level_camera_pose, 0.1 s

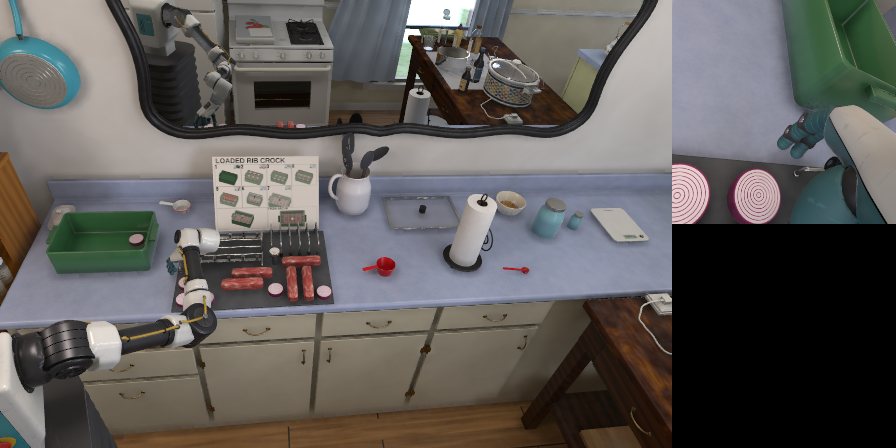R -440 1246 1088, 0 100 0, -94 0 34, 73, tips 15 3 125, 24 91 126, 6 91 126, -10 40 66, -21 39 59. Base. Camera 1312, 5 66 75, 100 -7 0
R390812522500600500406500534073t500500500i500500500m500500500r500500500l500500500 B500500500

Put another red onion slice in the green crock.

R390815522500600500406500534074
